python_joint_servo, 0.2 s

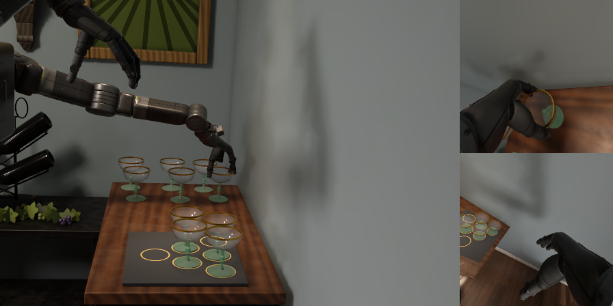R joints 119 68 -71 117 -88 101 -131, 374 -291 501, 0 0 -100, 100 0 0, 96, tips 15 -12 123, 21 106 124, 4 106 125, -13 107 122, -28 104 102. L joints 65 41 -61 43 43 -54 46, 644 503 105, 0 0 -100, -79 -61 0, 85, tips 15 0 125, 24 -101 126, 6 -98 126, -10 -40 60, -21 -39 55. Torso joints 330. Camera 559 -1388 641, 6 97 -24, 100 -4 6
right.servo_j([2.084, 1.178, -1.241, 2.049, -1.535, 1.767, -2.278])
right.gripper.move(0.096)
right.move_thumb(0.015, -0.012, 0.123)
right.move_index(0.021, 0.106, 0.124)
right.move_middle(0.004, 0.106, 0.125)
right.move_ring(-0.013, 0.107, 0.122)
right.move_little(-0.028, 0.104, 0.102)
left.servo_j([1.133, 0.712, -1.070, 0.747, 0.756, -0.949, 0.795])
left.gripper.move(0.085)
left.move_thumb(0.015, 0.000, 0.125)
left.move_index(0.024, -0.101, 0.126)
left.move_middle(0.006, -0.098, 0.126)
left.move_ring(-0.010, -0.040, 0.060)
left.move_little(-0.021, -0.039, 0.055)
torso.move(0.330)

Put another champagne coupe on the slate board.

right.servo_j([2.084, 1.180, -1.241, 2.052, -1.534, 1.767, -2.277])
left.servo_j([1.156, 0.766, -1.113, 0.879, 0.795, -0.989, 0.798])
left.gripper.move(0.069)
left.move_thumb(0.015, -0.012, 0.127)
left.move_index(0.024, -0.096, 0.127)
left.move_middle(0.006, -0.093, 0.126)
left.move_ring(-0.010, -0.041, 0.058)
left.move_little(-0.021, -0.039, 0.053)
